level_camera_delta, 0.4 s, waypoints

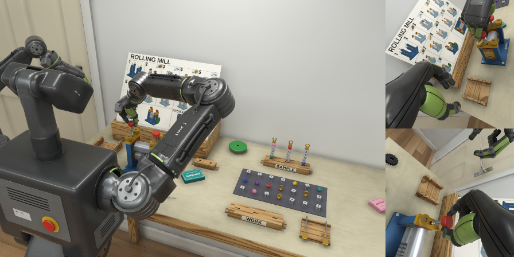R -217 619 1088, 17 96 23, -82 1 57, 11, tips 14 30 124, 15 66 125, 6 45 63, -10 43 56, -22 42 51. L -428 549 1162, 0 100 0, -91 0 -42, 35, tips 15 -22 124, 24 -71 125, 6 -72 125, -10 -40 66, -21 -39 59. Base. Camera 821, 1 51 86, 100 -2 0

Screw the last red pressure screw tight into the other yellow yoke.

R500507499500500500489t502519494i503480494m500500500r500500500l501499500 L500500500500500500501t500500500i500500500m500500500r500500500l500500500 B500500500
